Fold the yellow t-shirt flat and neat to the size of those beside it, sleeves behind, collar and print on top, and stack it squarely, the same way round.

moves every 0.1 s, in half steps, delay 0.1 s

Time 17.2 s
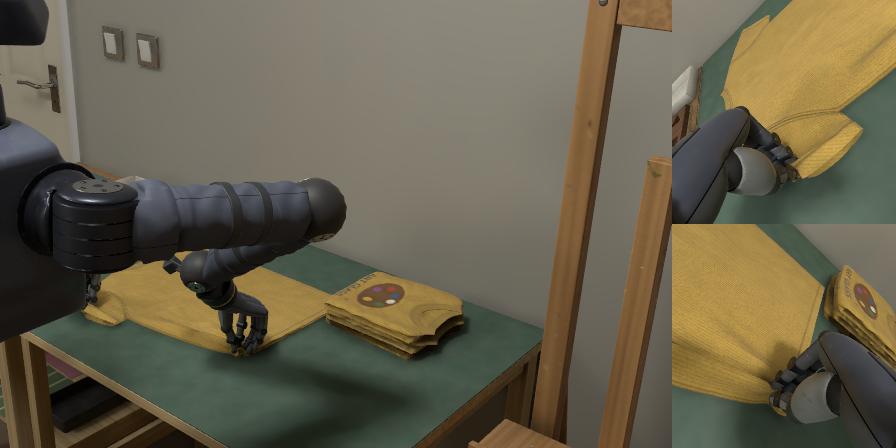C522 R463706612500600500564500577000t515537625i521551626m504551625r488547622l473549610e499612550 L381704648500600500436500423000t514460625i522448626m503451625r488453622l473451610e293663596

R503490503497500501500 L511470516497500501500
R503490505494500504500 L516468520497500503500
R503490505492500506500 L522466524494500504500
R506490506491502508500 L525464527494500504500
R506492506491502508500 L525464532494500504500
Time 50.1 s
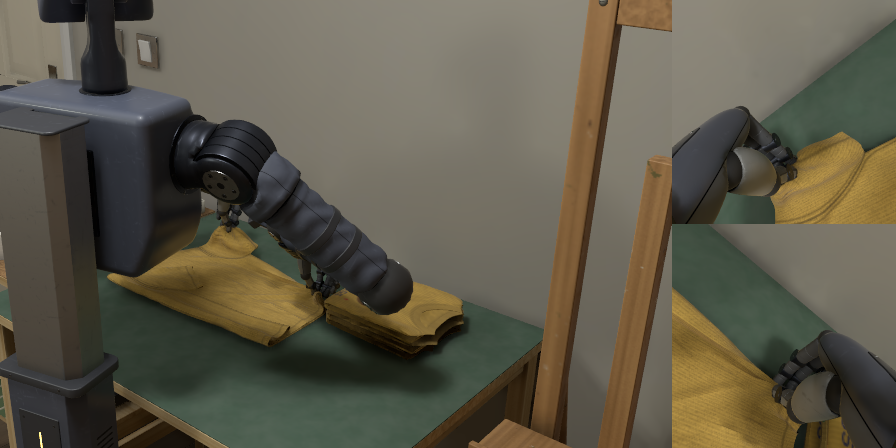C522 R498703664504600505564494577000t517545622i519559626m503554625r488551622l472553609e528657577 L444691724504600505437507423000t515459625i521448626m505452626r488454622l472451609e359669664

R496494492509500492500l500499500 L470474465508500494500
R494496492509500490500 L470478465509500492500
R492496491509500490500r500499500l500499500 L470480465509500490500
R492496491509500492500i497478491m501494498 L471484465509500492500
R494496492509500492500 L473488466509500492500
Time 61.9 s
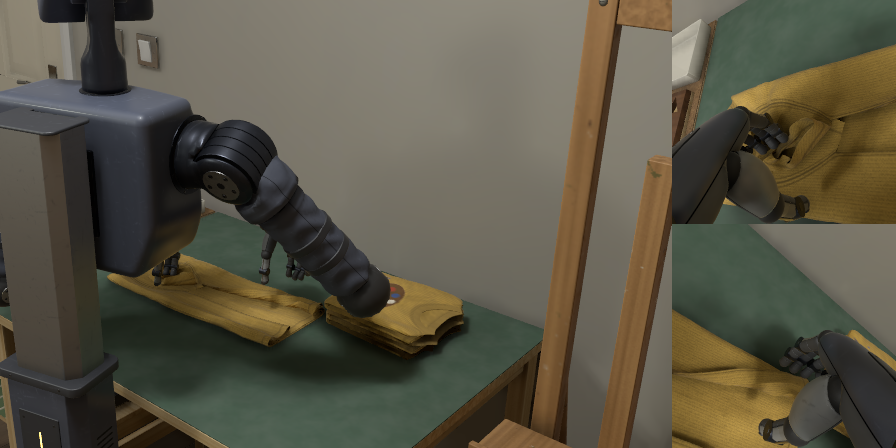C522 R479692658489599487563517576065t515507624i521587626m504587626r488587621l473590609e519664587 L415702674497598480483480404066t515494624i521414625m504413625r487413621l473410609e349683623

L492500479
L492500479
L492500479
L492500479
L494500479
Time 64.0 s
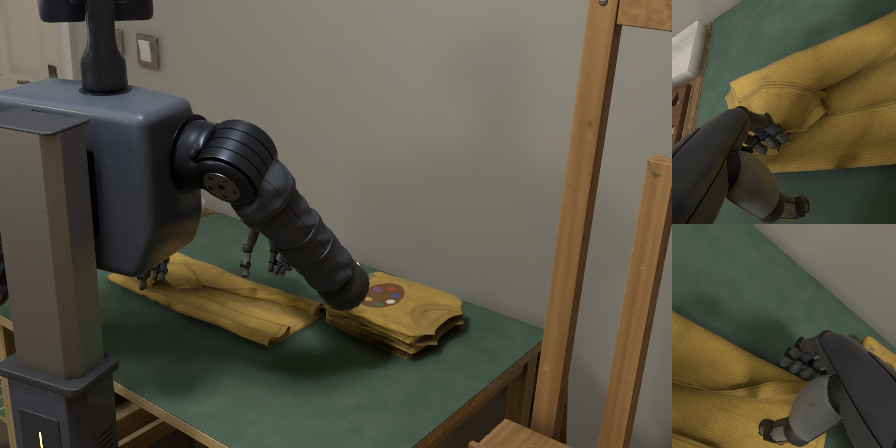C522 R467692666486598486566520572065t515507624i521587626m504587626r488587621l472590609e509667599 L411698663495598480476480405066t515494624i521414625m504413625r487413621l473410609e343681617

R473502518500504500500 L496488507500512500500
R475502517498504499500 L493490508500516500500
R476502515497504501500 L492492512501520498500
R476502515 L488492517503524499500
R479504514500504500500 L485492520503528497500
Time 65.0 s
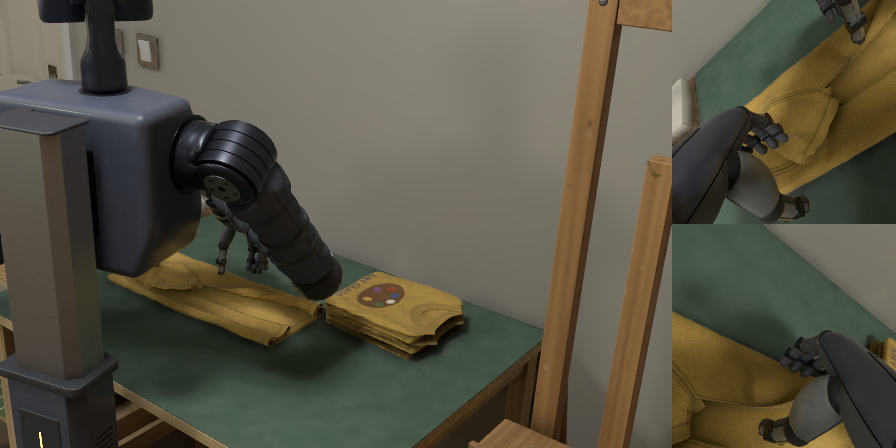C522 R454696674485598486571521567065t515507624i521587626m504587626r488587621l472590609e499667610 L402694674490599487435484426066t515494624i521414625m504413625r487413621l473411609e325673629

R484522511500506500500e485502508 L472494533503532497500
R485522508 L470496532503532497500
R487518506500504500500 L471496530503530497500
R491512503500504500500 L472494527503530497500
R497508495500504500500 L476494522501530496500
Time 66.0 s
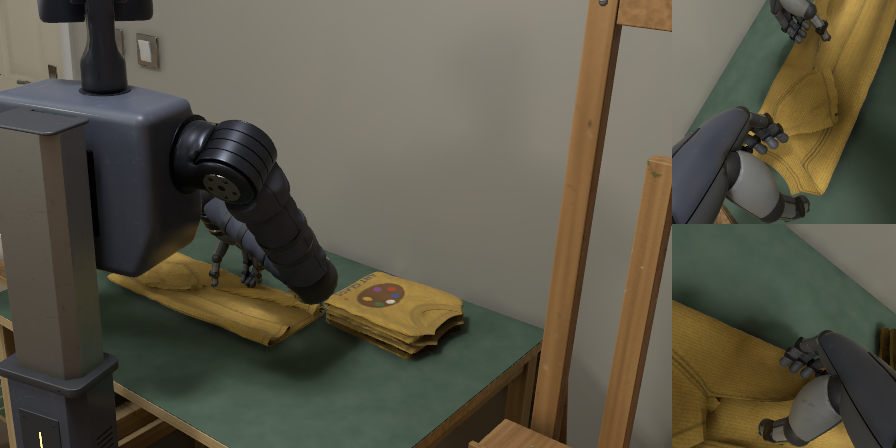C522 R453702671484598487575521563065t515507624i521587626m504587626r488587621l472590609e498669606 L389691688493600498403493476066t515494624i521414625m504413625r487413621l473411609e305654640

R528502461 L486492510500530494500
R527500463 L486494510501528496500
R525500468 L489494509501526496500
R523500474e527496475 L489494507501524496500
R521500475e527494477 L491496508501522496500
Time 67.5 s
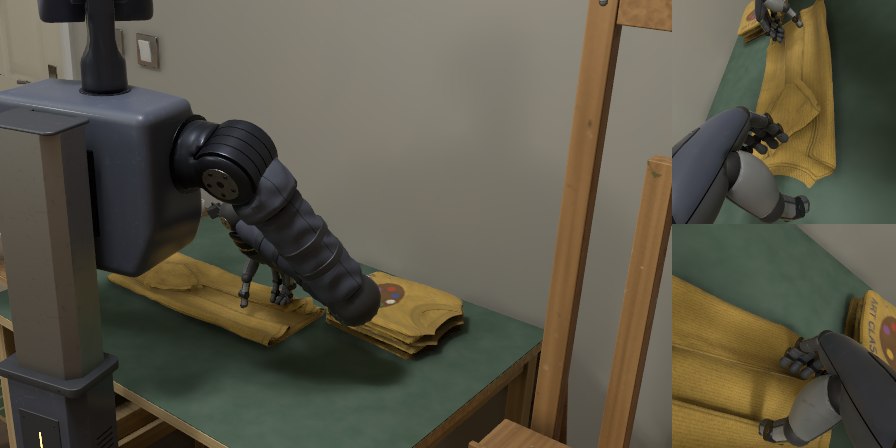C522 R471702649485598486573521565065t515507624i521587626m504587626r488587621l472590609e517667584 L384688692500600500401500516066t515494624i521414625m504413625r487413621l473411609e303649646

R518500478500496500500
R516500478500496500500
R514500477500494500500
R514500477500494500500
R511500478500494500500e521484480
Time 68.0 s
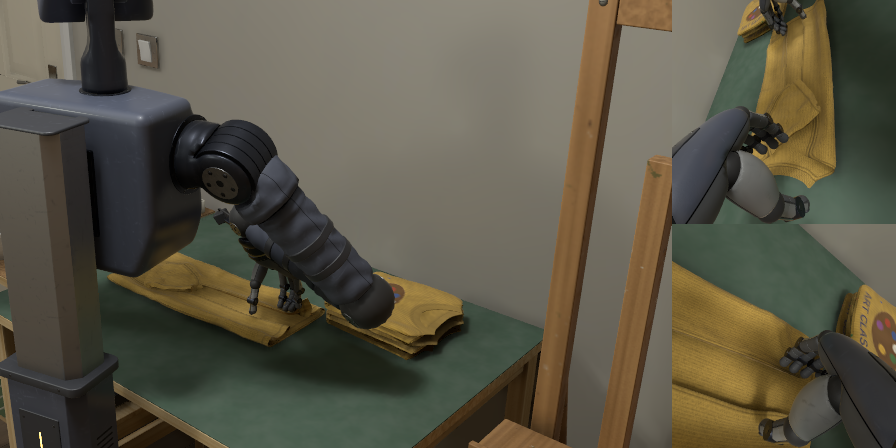C522 R475702643485598486569520569065t515507624i521587626m504587626r488587621l472590609e522663576 L384688692500600500401500516066t515494624i521414625m504413625r487413621l473411609e303649646

R509500478
R508498477499496502500
R506500477499494502500
R504500476500494500500
R504500476500494500500
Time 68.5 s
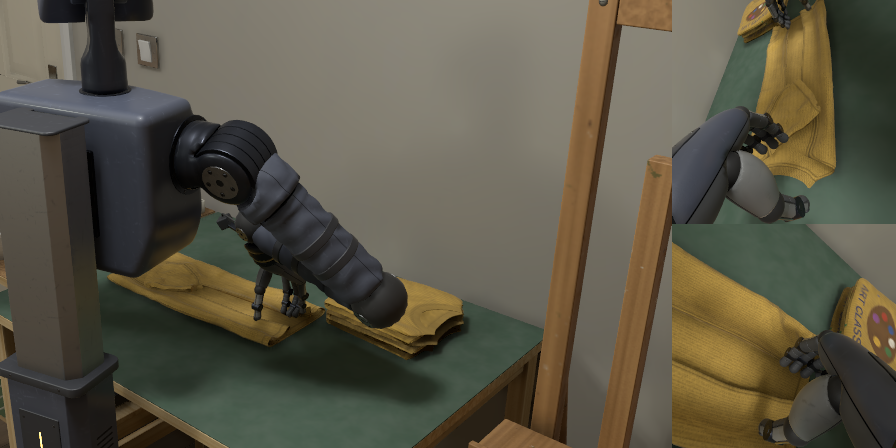C522 R477702637486598485566521572065t515507624i521587626m504587626r488587621l472590609e526660570 L384688692500600500401500516066t515494624i521414625m504413625r487413621l473411609e303649646

R502500475500494500500
R500500475500494500500
R499500477
R499500485500498500500
hold
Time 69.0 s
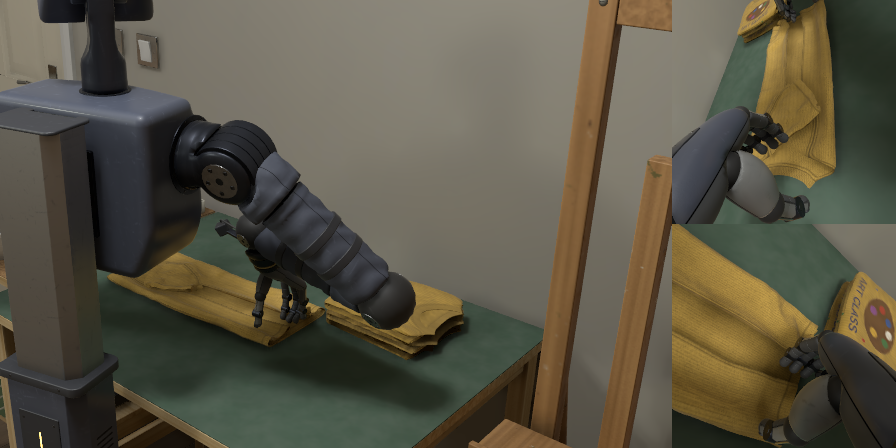C522 R477702631486598484563521575065t515507624i521587626m504587626r488587621l472590609e528657565 L384688692500600500401500516066t515494624i521414625m504413625r487413621l473411609e303649646

hold
hold
R497490508
R494480513501500503500
R495476515503500503500
R497478516505500504500
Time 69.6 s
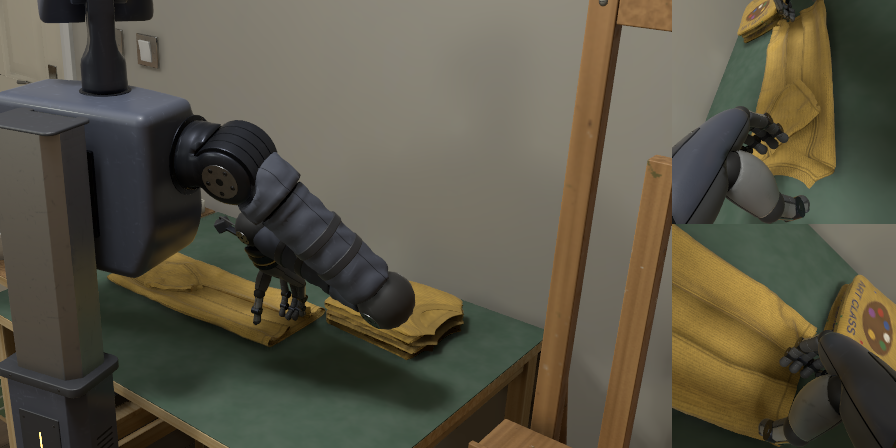C522 R476699633485598485562521575065t515507624i521587626m504587626r488587621l472590609e528658567 L384688692500600500401500516066t515494624i521414625m504413625r487413621l473411609e303649646

R499482516503500505500
R501488517503500505500
R507494517503500503500
R509498518503500503500
R512500521e508490507
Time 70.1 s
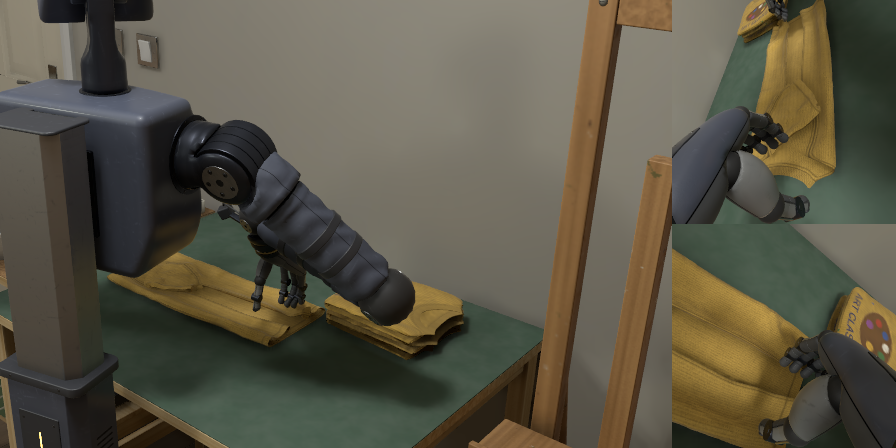C522 R477696637482598488561521576065t515507624i521587626m504587626r488587621l472590609e529657569 L384688692500600500401500516066t515494624i521414625m504413625r487413621l473411609e303649646

R517500527503502503500e510488509
R520500528
R522500528503500503500
R520500528
R519500525
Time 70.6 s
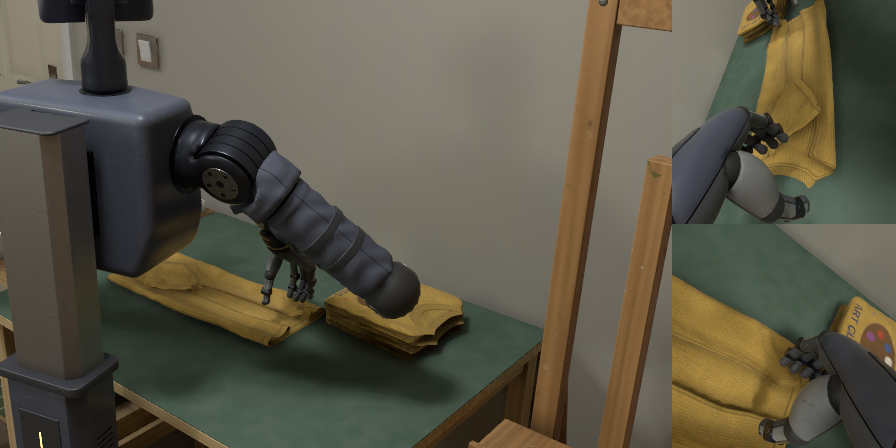C522 R482696645479597490561521576065t515507624i521587626m504587626r488587621l472590609e531654571 L384688692500600500401500516066t515494624i521414625m504413625r487413621l473411609e303649646

R515500520501500503500
R512502515
R511508510502502501500
R508514509
R506520506
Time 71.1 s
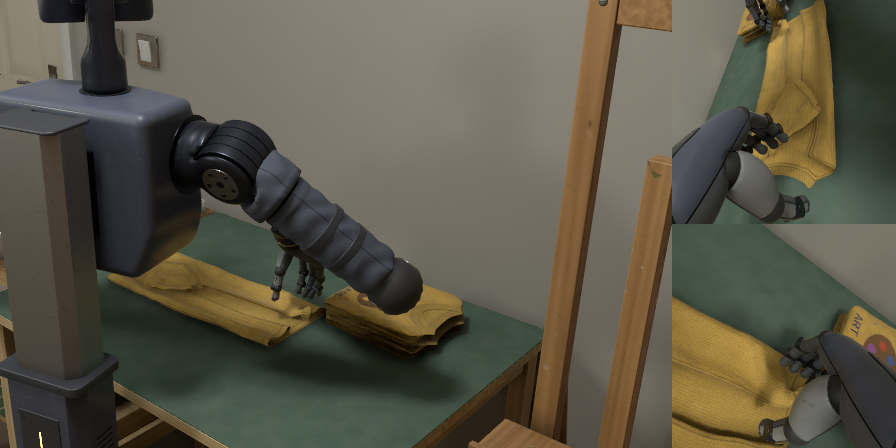C522 R485697649478597491561521576065t515507624i521587626m504587626r488587621l472590609e531654571 L384688692500600500401500516066t515494624i521414625m504413625r487413621l473411609e303649646

R506520506
R505518504
R504514501
R499510497
R496506492
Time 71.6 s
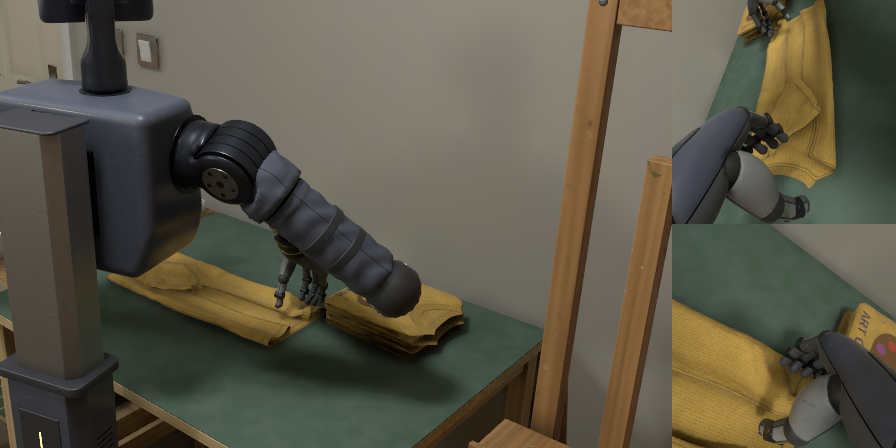C522 R486702650478597491562521576065t515507624i521587626m504587626r488587621l472590609e531655570 L384688692500600500401500516066t515494624i521414625m504413625r487413621l473411609e303649646

R492504487
R491502482
R490502480
R490502480
R489502482
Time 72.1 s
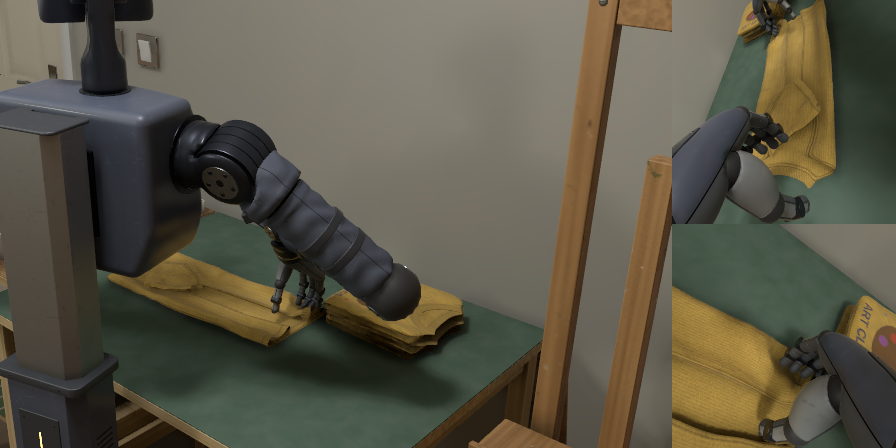C522 R484703646478597492562521576065t515507624i521587626m504587626r488587621l472590609e530655567 L384688692500600500401500516066t515494624i521414625m504413625r487413621l473411609e303649646

R489500484
R489500484
R489500482
R491500482
R491502482
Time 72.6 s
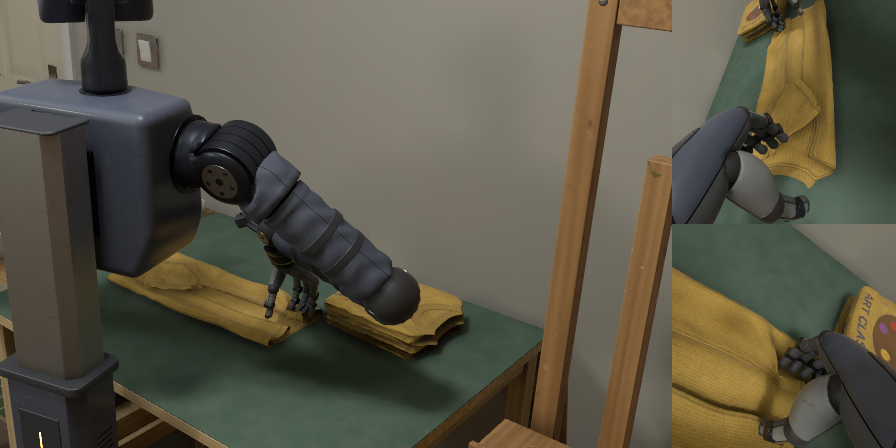C522 R481703641478597492562521576065t515507624i521587626m504587626r488587621l472590609e530655565 L384688692500600500401500516066t515494624i521414625m504413625r487413621l473411609e303649646

R489502482
R489500484
R490500484
R489500482e504496495
R489498482
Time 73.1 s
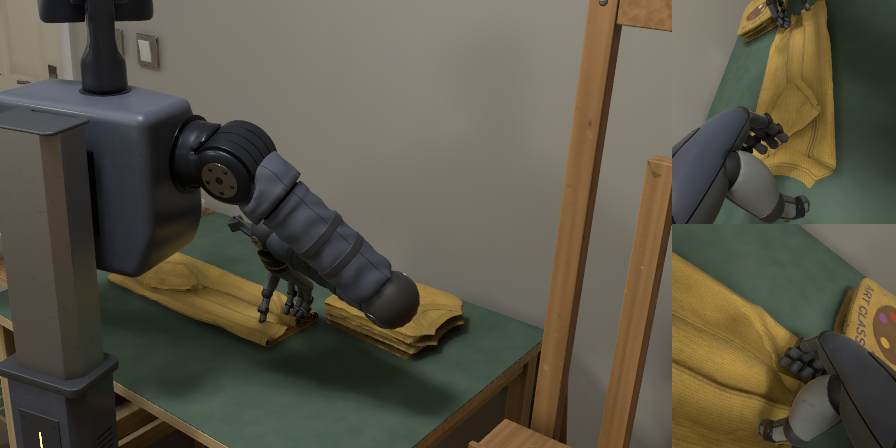C522 R478703637478597491562521576065t515507624i521587626m504587626r488587621l472590609e530655562 L384688692500600500401500516066t515494624i521414625m504413625r487413621l473411609e303649646

R490498486
hold
R499500497
hold
R500500500
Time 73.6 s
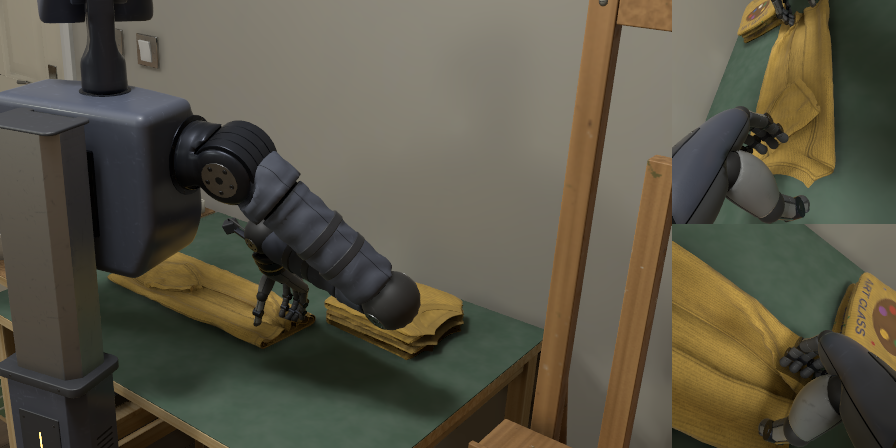C522 R477703634478597491562521576065t515507624i521587626m504587626r488587621l472590609e530655561 L384688692500600500401500516066t515494624i521414625m504413625r487413621l473411609e303649646

hold
R503498503
R508494509499498497500
R510492509497498497500
R511490510497500497500
R510488508498500493500
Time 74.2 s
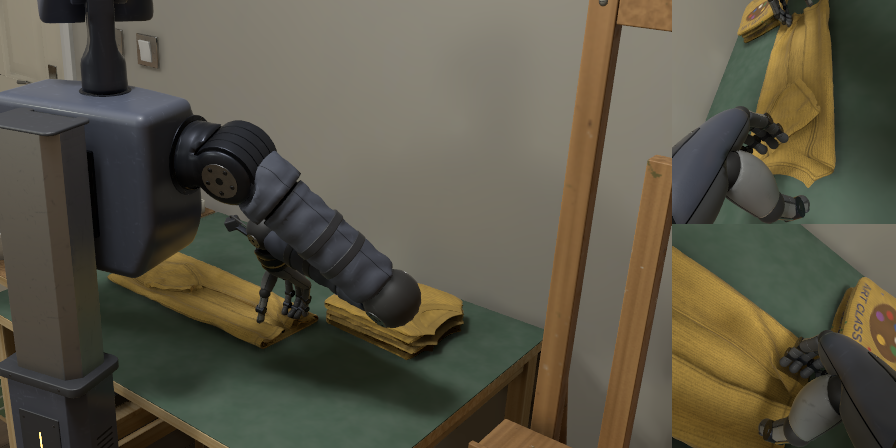C522 R479702636480597490561521576065t515507624i521587626m504587626r488587621l472590609e530655564 L384688692500600500401500516066t515494624i521414625m504413625r487413621l473411609e303649646

R509484503501500492500
R511482499503500491500
R514482496503500491500
R512480496503500491500
R513478494501500492500
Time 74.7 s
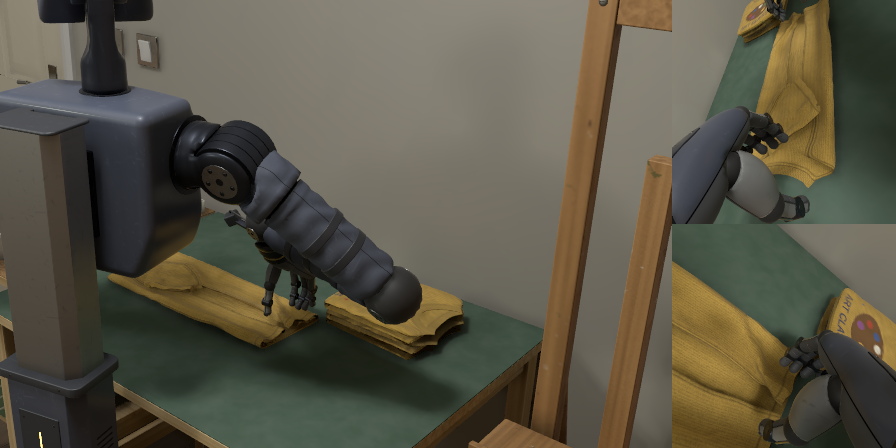C522 R483696636489599492563513576065t515507624i521587626m504587626r488587621l472590609e531654565 L384688692500600500401500516066t515494624i521414625m504413625r487413621l473411609e303649646

R513480492501500492500
R511480491503498492500
R509484492502498494500
R509488492501500496500
R506494496
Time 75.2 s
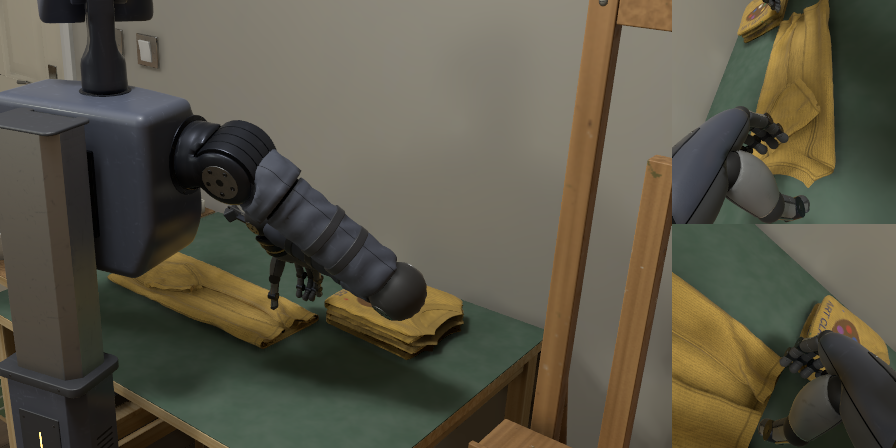C522 R486692634494600493563509577065t515507624i521587626m504587626r488587621l472590609e533652564 L384688692500600500401500516066t515494624i521414625m504413625r487413621l473411609e303649646

hold
hold
R496498511501496498500t500504500i500497500m500496500r500496500l500497500 Lt500495500i500504500m500504500r500504500l500503500
R492496523501492498500t500512500i500489500m500488500r500488500l500489500 Lt500487500i500512500m500512500r500512500l500511500
R490496530503488499500i500489500l500489500 Lt500498500i500501500m500501500r500506500l500506500
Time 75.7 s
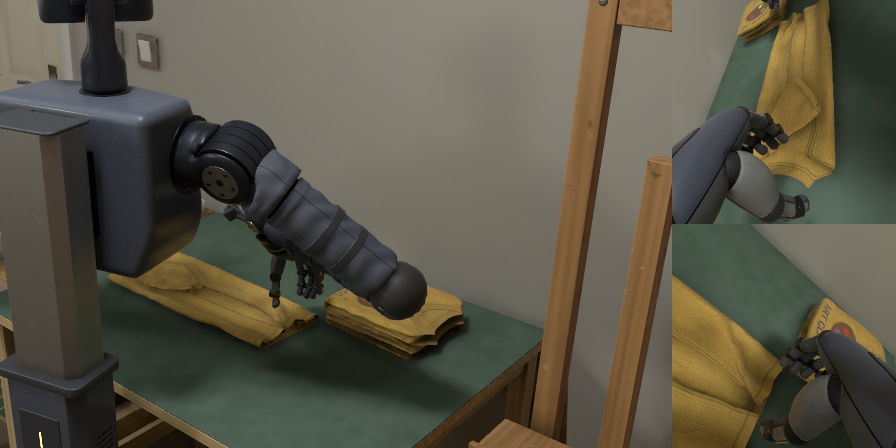C522 R485691636495600493561508579057t515511624i521583626m504583626r488582621l473585610e532653566 L384688692500600500401500516056t515489624i521418626m504418625r487418622l473416610e303649646

R491496535503486499500t500504500i500499500m500499500r500496500l500495500 Lt500488499i500505500m500503500r500505500l500505500
R489496541503486499500t501518497i500492499m500495499r500498500l500498500 Lt500499500i500504500m500504500r500503500
R487496544503484499500t500501500i500497500m500498500 Lt500496500i500505500m500505500l500504500
R482496547504482499500t501513497i500489498m500493498 Lt500499500i500503500m500505500
R480494548504480499500t499493501i500501500m500499500l500499500e495500540 Lt501484497i500508498m500503499
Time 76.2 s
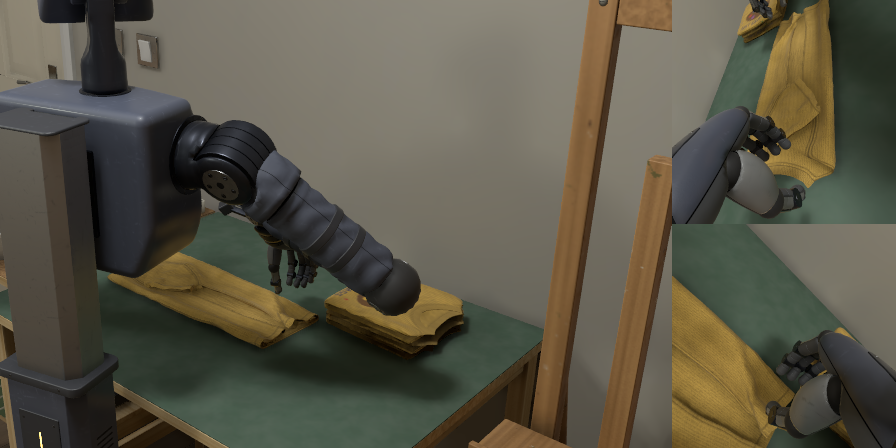C522 R481690648497600495549505587034t515525624i521572625m504574625r488576621l473578609e530655575 L384688692500600500401500516044t515482624i521424626m504424625r487424622l473422609e303649646

R477494551505480497500m500501500 Lt500499500i500501500m500502500
R474496553505478497500m500502501
R470496551504478499500
R467496550504476499500
R460498550503474499500
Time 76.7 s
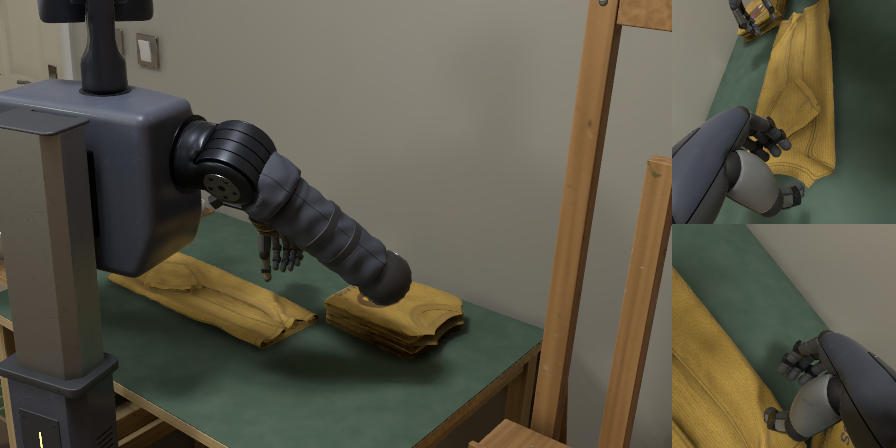C522 R474689662500600499529501596041t515519624i521574625m504575625r488575621l473577609e527657586 L384688692500600500401500516040t515481624i521425626m504426625r487424622l473423609e303649646

R455500548503474499500
R453500548502474501500 L501502498500502500500
R450500549502472501500e481496551 L501502496500504500500
R448500550502472501500 L503504497500506500500
R448498550500472500500 L504506495500506500500
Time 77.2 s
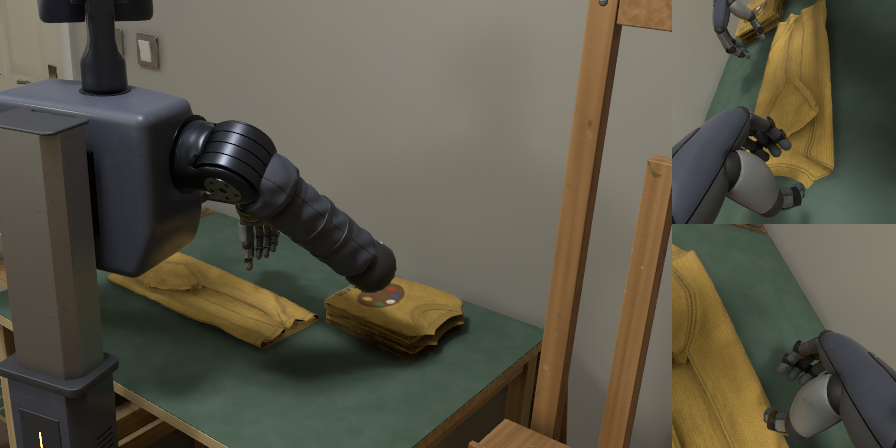C522 R459689677500600500500500600041t515519624i521574625m504575625r488575621l473577609e521657601 L385689691500600500402500520041t515481624i521425626m504426625r487424622l473423609e304649646

R448500550500472500500 L504506495500506500500
R445498551502472501500 L503506492500508500500
R446498549502472501500 L504508493500510500500
R446500548500472500500 L504508493500510500500
R448500548499472502500 L504508493499510502500
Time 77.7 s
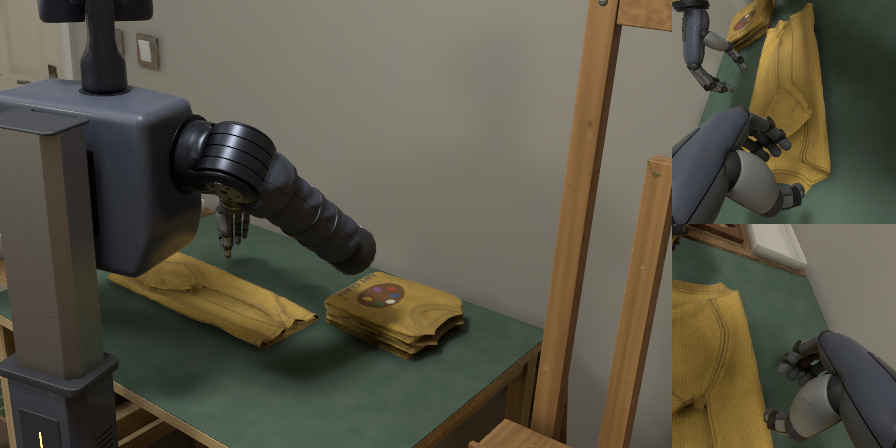C522 R444689691501600499473501596041t515519624i521574625m504575625r488575621l473577609e512655615 L386691689500600500404500528041t515481624i521425626m504426625r487424622l473423609e305650647

R449500546501474503500e470482547 L505510491499510502500
R448500542502476501500 L505510491500510500500
R451502541502478501500 L505508491500512500500
R453506539500480500500 L505508491500512500500
R455510536500482500500 L505508491500510500500
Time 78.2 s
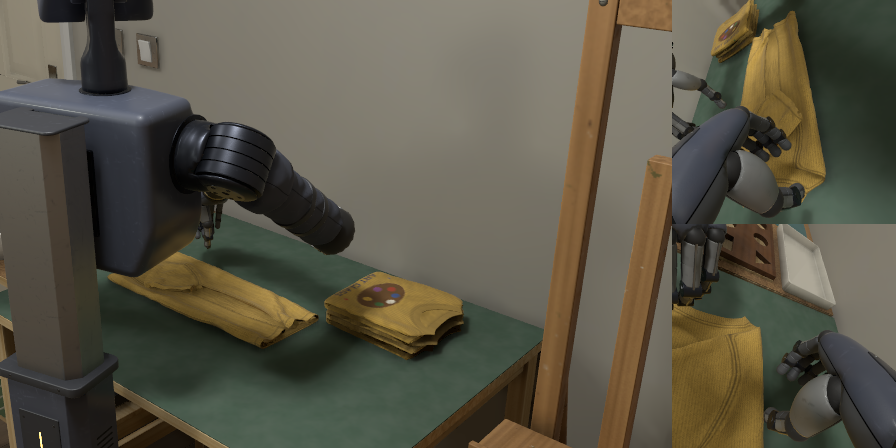C522 R431690701501600500455501589041t515519624i521574625m504575625r488575621l473577609e502651627 L387693687499600500407499537041t515481624i521425626m504426625r487424622l473423609e307651649

R457512534502482501500 L505508491500510500500
R460514531502484501500 L505508491500510500500
R463514530502486501500 L504508493500508500500
R466514527499486502500 L503508492500508500500
R469514523500488500500 L503506492500508500500
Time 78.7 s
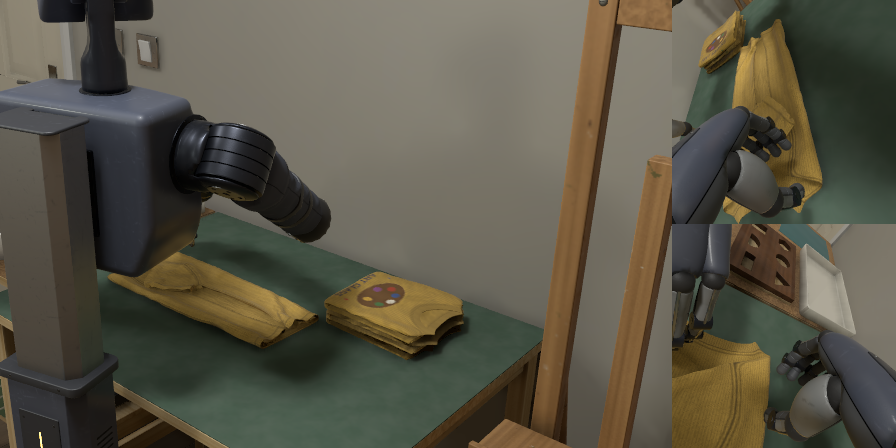C522 R419694711500600500441501580041t514519624i521574625m504575625r488575621l473577609e491649634 L388696685499600500411499546041t515481624i521425626m504426625r487424622l473423609e308652649

R472514520502490501500e476482522 L504506495500508500500
R475510517502490501500e482478522 L503504497500506500500
R482506515500492500500e484482518 L503502497500504500500
R491504508e491490510
R497502501 L501500498
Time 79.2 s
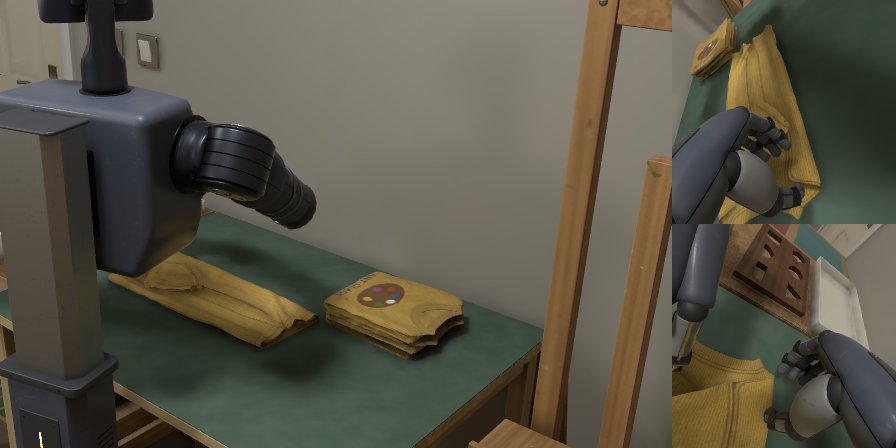C522 R414697714501600500435500576041t515519624i521574625m504575625r488575621l473577609e486644639 L389697684499600500413499549041t515481624i521425626m504426625r487424622l473423609e309653650

hold
hold
R500504500 L500506500
R498510499e503494503 L502510501
R497514497e505490504 L503514499
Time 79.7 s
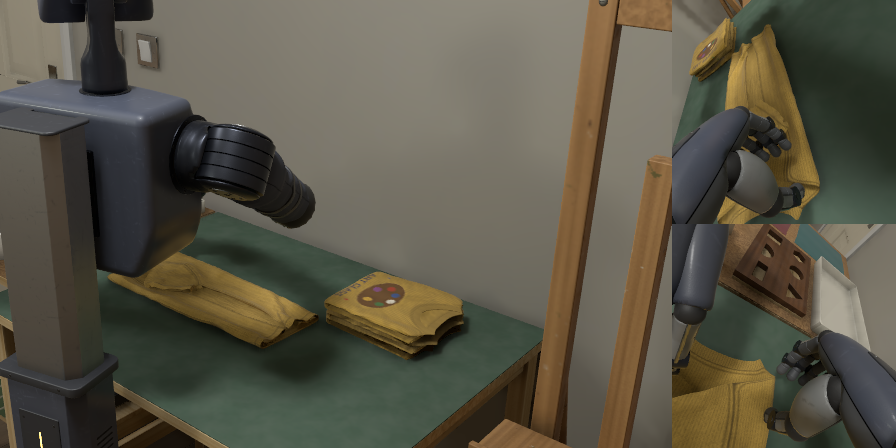C522 R414698714500600500435500576041t515519624i521574625m504575625r488575621l473577609e486644639 L389698684499600500413499549041t515481624i521425626m504426625r487424622l473423609e309654650

R499516497e504494501 L503516499
R499520497e500498500 L503520499499500497500
R497520495499500502500e500498500 L502522501
R497520497e500498500 L502520501
R499518497e499498502 L503518499
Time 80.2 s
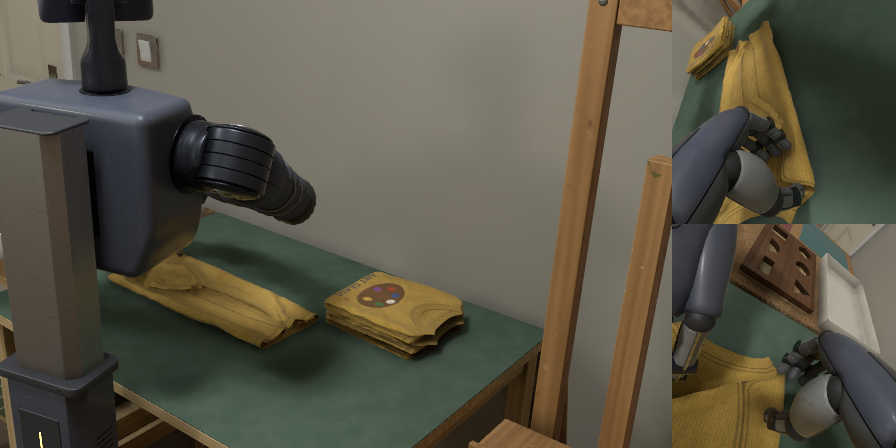C522 R413703713500600500435500576041t514519624i521574625m504575625r488575621l473577609e486643640 L389703684500600500413501549041t515481624i521425626m504426625r487424622l473423609e310655648

R499516497e498500499 L503514499
R499512497 L503512499
hold
hold
hold
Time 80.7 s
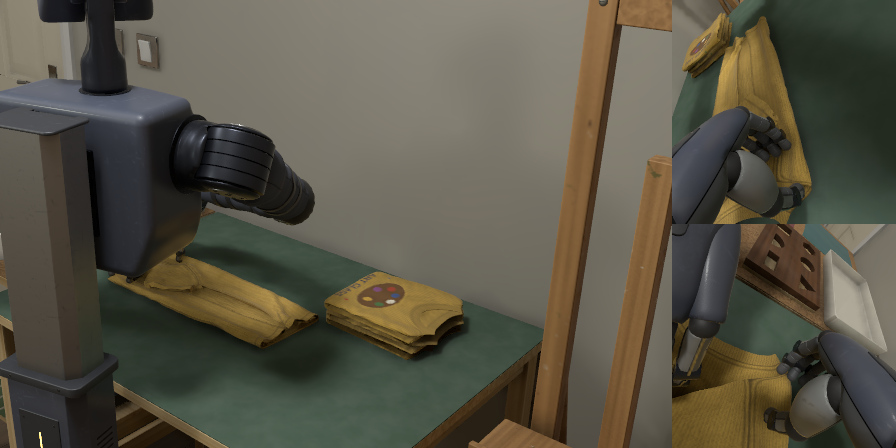C522 R413706713500600500435500576041t514519624i521574625m504575625r488575621l473577609e485643640 L390706684500600500413501549041t515481624i521425626m504426625r487424622l473423609e311656648

R500502500 L500502500
R500504500 L500504500
R500506500 L500506500
R500506500 L500506500
R500508500 L500506500
R502508501t501500500 L500506500
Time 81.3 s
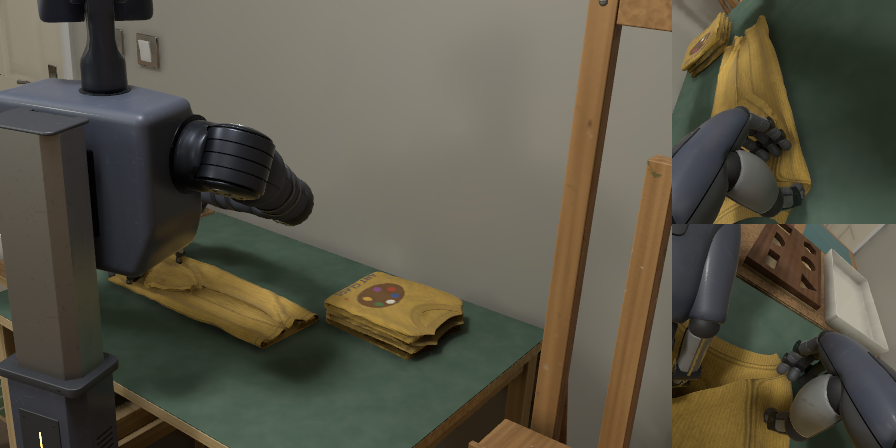C522 R413707713500600500435500576041t514519624i521574625m504574625r488575621l473577609e485644640 L390707684501600500413501549040t515481624i521426625m504426625r487424622l473423609e311657648

Lm500499500
R500508500
hold
R503510499 L498506499i500499500
Rm499502500 Lm500499501
L499506502
R500510500500500500500t502500500m500502501
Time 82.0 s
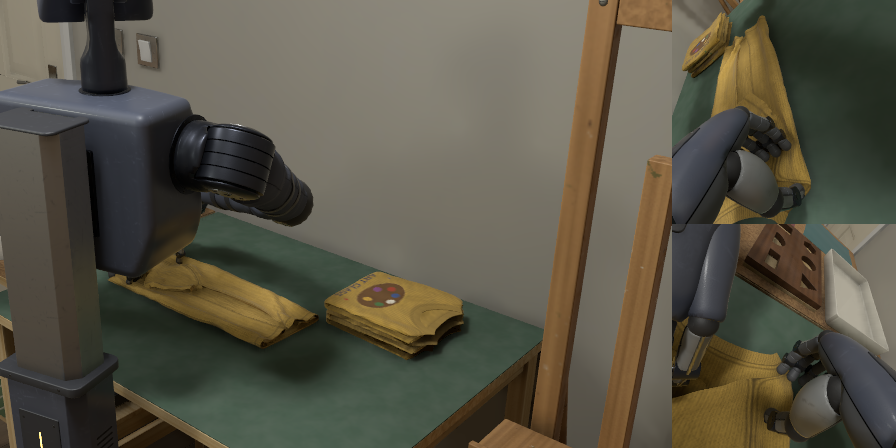C522 R413707713500600500435500576041t514519624i521574625m504575625r488575621l473577609e485644639 L390707684501600500413501549040t515481624i521426625m504426625r487424622l473423609e311657648

Rm500501501 Lm500498501
hold
Rt501504501i500495500m500496501r500495500l500496500 Lt500495500i500504500m500504500r500505500l500504500
R499508502 L497506501
R497508503t501505500i500495500m500495500r500495500l500496500 L494506504i500505500m500505500r500505500l500504500
R496510505t501507500i500495500m500495500r500495500l500495500 L492506506t500496500i500505500m500505500r500505500l500504500
R496510505i500495500m500495500r500495500 L492508506t500496500r500505500l500504500
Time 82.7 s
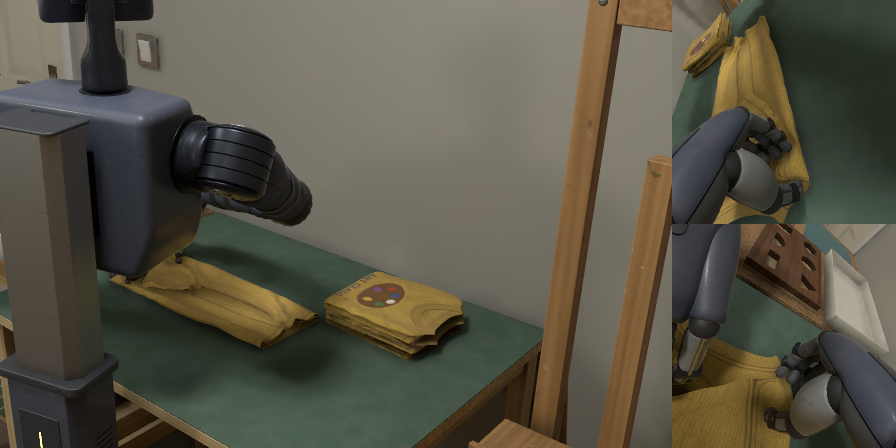C522 R412707713500600500435500576033t514520625i521568625m504569625r488569621l472572609e484644640 L390707684501600500413501549031t515476624i521430625m504431625r487431622l473428609e311657648

R496508505t501506500i500495500m500495500r500495500l500495500 L492508506t500496500i500505500m500505500r500505500l500505500
R496508505t501508499i500495500m500495500r500495500l500495500 L492506506t500496500i500505500m500504500r500505500l500505500
R494508504i500495500m500495500r500495500l500495500 L492508506t500496500i500505500m500505500r500505500l500505500
R494508504t500507499i500495500m500495500r500495500l500494500 L492508506t500496500i500505500m500505500r500505500l500505500
R496508505t500506500i500495500m500495500r500495500l500494500 L491508508t500496500i500505500r500505500l500506500
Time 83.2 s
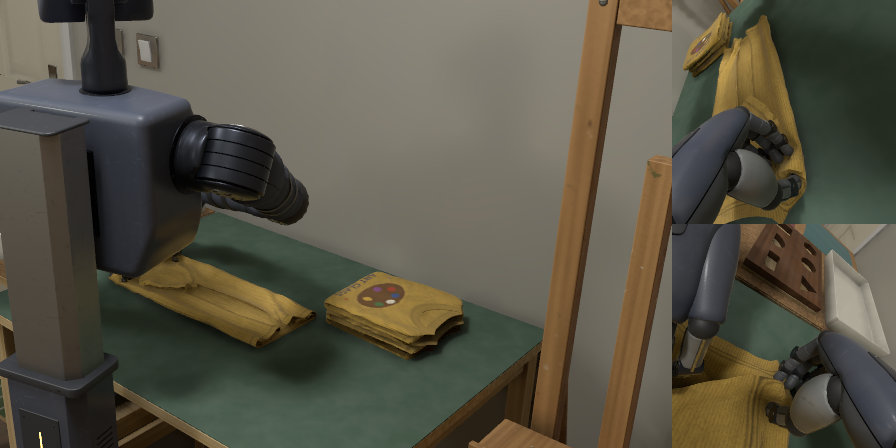C522 R411707714500600500435500576020t515526624i521561625m504561625r488561622l472564609e482643640 L388707685501600500413501549020t515471624i521435626m504436625r487439622l472436610e311656648

R496508505i500495500m500495500r500495500l500494500 L491508508t500495500i500506500m500505500r500505500l500506500
R494508504t500506500i500494500m500495500r500495500l500494500 L492506506t500495500i500506500m500505500r500505500l500506500
R494510506t500502499i500494500m500495500r500495500l500494500 L492508506t500495500i500507500m500505500r500506500l500506500
R496508507i500494499m500495500r500495500l500494500 L491508508t500494500i500507500m500505500r500506500l500506500
R496508505i500493499m500495500r500495500l501494500 L491508508t500494500i500503499m500505500r500506500l500506500
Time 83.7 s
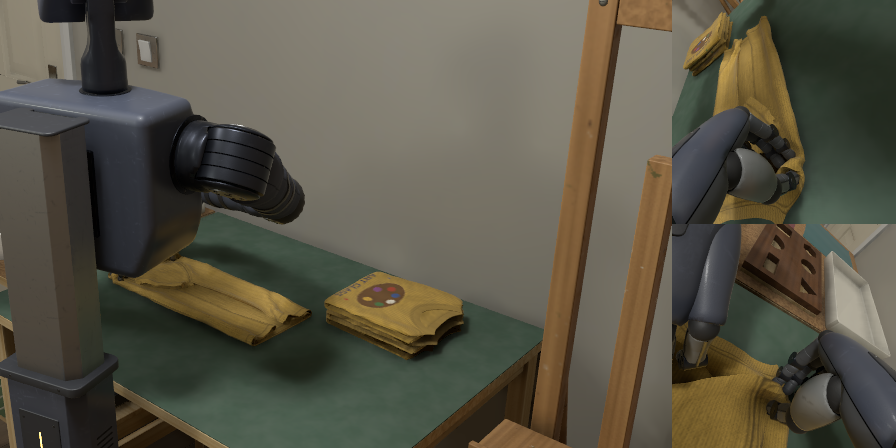C522 R410707715500600500435500576012t514526625i521553626m504554625r488553622l472554610e480643641 L387707686501600499413501549008t514465625i521441627m504442626r487447622l472445610e311656648

Ri500494499m500495500r500495500l501495500 Lt501493500m500506500r500506500l500506500
Rm500495500r500495500 L495508503t501493499m500506499
Rt501505500i500499500m500499500 Lt501491499m500504499
Rt502523494i499490496m501496497 Lm500501499
Rt504539485i497481491m501492495 Lt501488496i500506498m500504498r501498500l501498499
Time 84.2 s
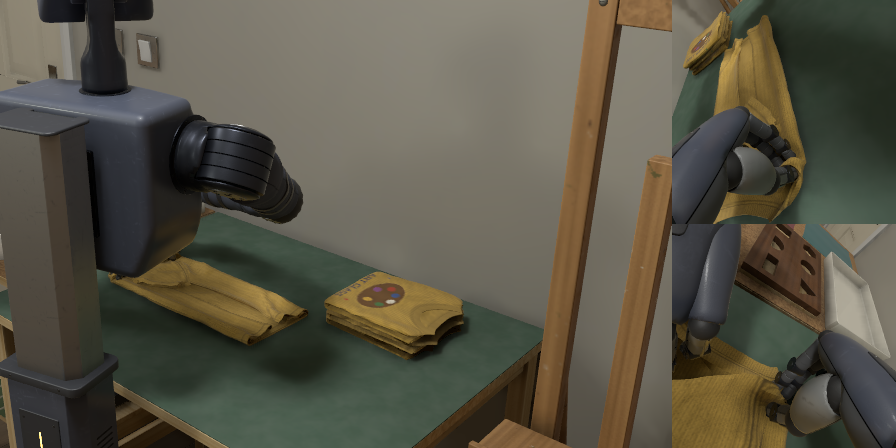C522 R410707716500600500435500576006t515528625i521548625m504550625r488547622l473549610e480643641 L387707686501600500413501549002t514460626i521441626m504445626r487453622l472451610e310655648

Rt506547476i496476486m501488493 Lt504472487i499515495m501509496
Rt506544477i496477487m501488494 L497506501t506459475i498523490m501514493l500498500
Rt506544477i496476487m501488494 Lt507457473i498524489m501515493
Ri496475486m500487494
Rt506544477 Lr500501500
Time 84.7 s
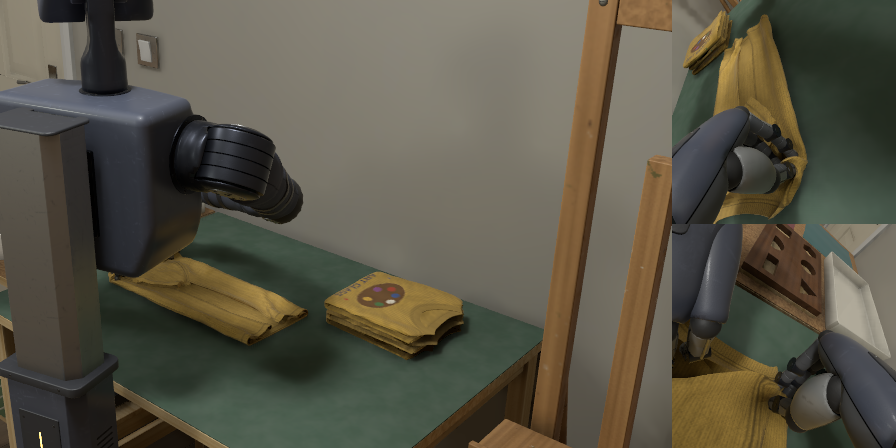C522 R409707716500600500435499576001t515532624i521549625m505548625r488547622l473549610e480643641 L387707686501600500413501549000t515456624i523442626m501447625r488451622l472449609e310655648

R502508501t506544476m501487493 Lt506458473l500501500
hold
Li497524488
L497504501
R502502501 L497500501i497525488
R502496501 L499494502
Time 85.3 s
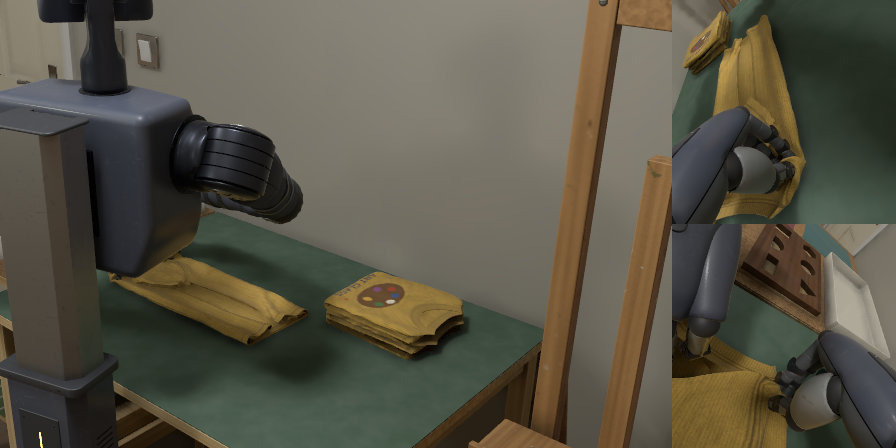C522 R410706716500600500435500576001t515533624i521549625m505548625r488547622l473549610e480643641 L386706686500600500413501549000t515456624i522442626m501447625r488452622l472450609e310655648

R502490501 L500488500
R501482498m500486493 L500482500t506459474
R501476498 L501478498501500503500m504512494
R501476498 L501474498
R503476499 L501474498
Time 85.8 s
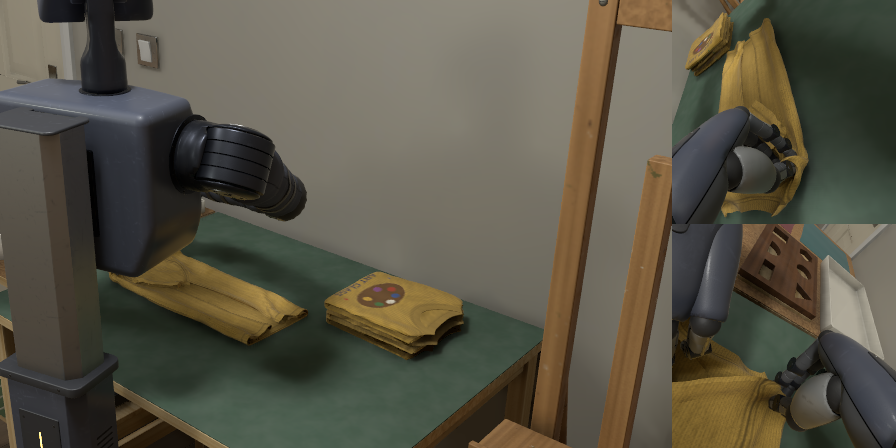C522 R410701715500600500435500576000t515533624i521549625m505548626r488547622l473549610e482642641 L386701686499600500413499549000t518455624i523441626m506447626r488452622l472450609e309653649

R503474499 L501476498
R503474497 L503476499m499514492
R504476495 L503476497
R506480496 L505478497
R505482497 L503482497
